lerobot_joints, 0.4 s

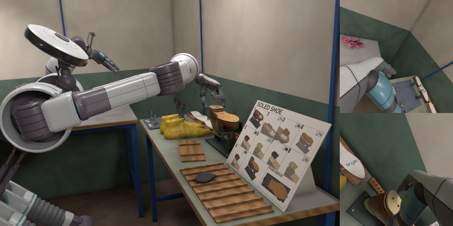R joints 137 -6 -93 67 57 -98 53, 850 202 199, 4 -49 -87, 100 9 0, 48, tips 22 11 153, 21 105 155, 9 55 93. L joints -30 55 118 127 86 -92 106, 359 664 395, 77 -28 -58, -11 -94 31, 119, tips 21 14 152, 30 -130 154, 6 -130 154. Torso joints 295. Base. Camera 383 -1265 531, 15 96 -23, 98 -17 -6
{"right_j1.pos": 137.0, "right_j2.pos": -5.7, "right_j3.pos": -93.5, "right_j4.pos": 67.0, "right_j5.pos": 56.9, "right_j6.pos": -97.7, "right_j7.pos": 53.5, "right_grip.pos": 40, "right_thumb_x.pos": 21.6, "right_thumb_y.pos": 11.4, "right_thumb_z.pos": 153.1, "right_index_x.pos": 21.1, "right_index_y.pos": 104.7, "right_index_z.pos": 155.0, "right_middle_x.pos": 8.9, "right_middle_y.pos": 54.6, "right_middle_z.pos": 92.9, "left_j1.pos": -30.1, "left_j2.pos": 55.4, "left_j3.pos": 118.3, "left_j4.pos": 127.3, "left_j5.pos": 85.8, "left_j6.pos": -92.2, "left_j7.pos": 105.9, "left_grip.pos": 100, "left_thumb_x.pos": 21.4, "left_thumb_y.pos": 13.5, "left_thumb_z.pos": 151.9, "left_index_x.pos": 29.9, "left_index_y.pos": -129.6, "left_index_z.pos": 153.6, "left_middle_x.pos": 5.8, "left_middle_y.pos": -130.1, "left_middle_z.pos": 154.5, "t1.pos": 294.6, "forward.pos": 0.0, "left.pos": 0.0, "turn_left.pos": 0.0}

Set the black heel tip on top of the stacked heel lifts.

{"right_j1.pos": 140.2, "right_j2.pos": 4.9, "right_j3.pos": -92.7, "right_j4.pos": 82.6, "right_j5.pos": 58.0, "right_j6.pos": -93.4, "right_j7.pos": 47.6, "right_grip.pos": 38, "right_thumb_x.pos": 21.6, "right_thumb_y.pos": 13.1, "right_thumb_z.pos": 153.1, "right_index_x.pos": 21.2, "right_index_y.pos": 103.3, "right_index_z.pos": 154.9, "right_middle_x.pos": 7.9, "right_middle_y.pos": 54.6, "right_middle_z.pos": 92.9, "left_j1.pos": -30.2, "left_j2.pos": 55.6, "left_j3.pos": 118.6, "left_j4.pos": 127.1, "left_j5.pos": 86.0, "left_j6.pos": -92.4, "left_j7.pos": 105.9, "left_grip.pos": 100, "left_thumb_x.pos": 21.3, "left_thumb_y.pos": 13.5, "left_thumb_z.pos": 151.9, "left_index_x.pos": 29.9, "left_index_y.pos": -129.6, "left_index_z.pos": 153.6, "left_middle_x.pos": 5.7, "left_middle_y.pos": -130.1, "left_middle_z.pos": 154.5, "t1.pos": 292.3, "forward.pos": 0.1, "left.pos": 0.0, "turn_left.pos": 0.0}
